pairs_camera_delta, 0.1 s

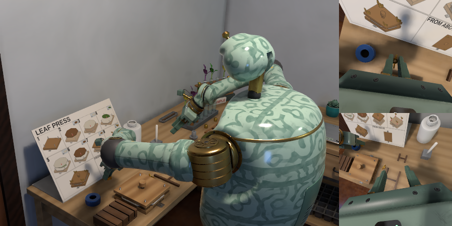R 21 62 1614, -64 66 38, 11 -41 90, 50. L -249 249 1521, -38 74 56, 50 -34 80, 14. Base. Camera 1759, 4 -91 -42

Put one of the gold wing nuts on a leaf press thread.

R: position x=+0 y=+0 z=+0 rotation rx=+0.0 ry=+0.0 rz=+0.0 | L: position x=+23 y=-13 z=-33 rotation rx=-0.5 ry=+8.4 rz=+3.3 grip=-14 | base forward=+0 left=+0 turn_left=+0.0
